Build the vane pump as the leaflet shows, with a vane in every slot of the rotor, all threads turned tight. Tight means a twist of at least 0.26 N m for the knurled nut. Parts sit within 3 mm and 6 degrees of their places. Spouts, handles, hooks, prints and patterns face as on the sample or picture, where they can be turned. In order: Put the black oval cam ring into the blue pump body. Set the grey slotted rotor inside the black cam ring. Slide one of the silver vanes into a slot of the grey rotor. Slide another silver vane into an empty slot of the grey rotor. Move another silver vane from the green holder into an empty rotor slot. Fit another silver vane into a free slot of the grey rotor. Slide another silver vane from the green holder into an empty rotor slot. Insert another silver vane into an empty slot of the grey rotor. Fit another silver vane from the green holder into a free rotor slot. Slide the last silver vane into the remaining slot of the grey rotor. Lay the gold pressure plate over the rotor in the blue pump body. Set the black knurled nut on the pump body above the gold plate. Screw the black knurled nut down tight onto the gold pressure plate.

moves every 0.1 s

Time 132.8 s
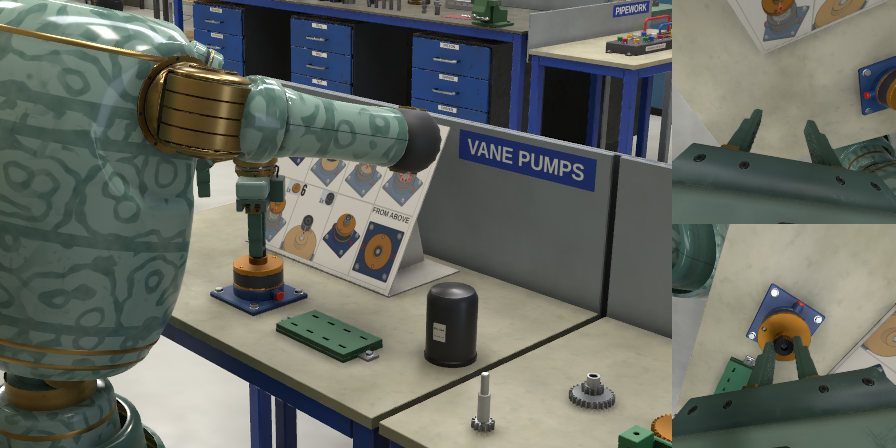C518 R469646655500600500517500599026e525589610 L441636706500600500516500401059e375594731

R499500500500556500500
R499500499500555500500
R499501499501552500500
R499500499500532500500
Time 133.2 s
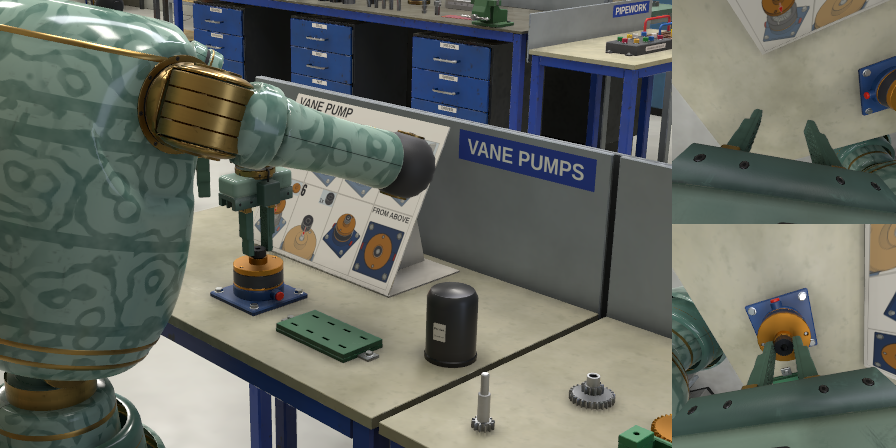C518 R469646655500600500581500559026e523598608 L441636706500600500516500401059e375594731

R499500499500512501500
hold
hold
R499500499500476500511
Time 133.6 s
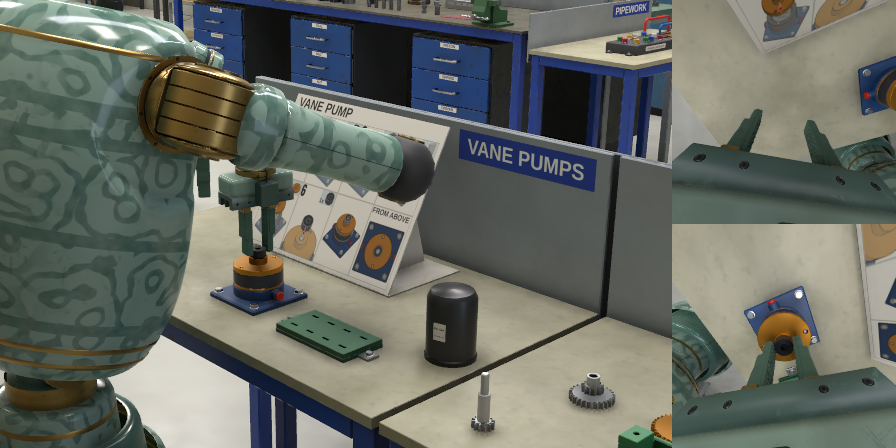C518 R469646655500600500581500559026e523599607 L441637706500600500516500401059e375594731

R499500499500453500500
R500500500500445500500
R500500500500444500500
R500499500500444500500
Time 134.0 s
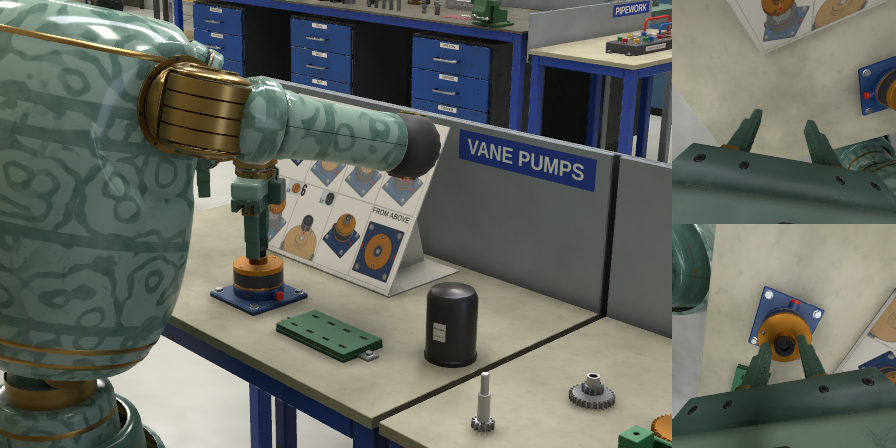C518 R469647655500600500512500599037e525591609 L441637706500600500516500401059e375594731

R500499500500444500500
R500499500500445500500
R500499500500445500500
R500499500500444500500
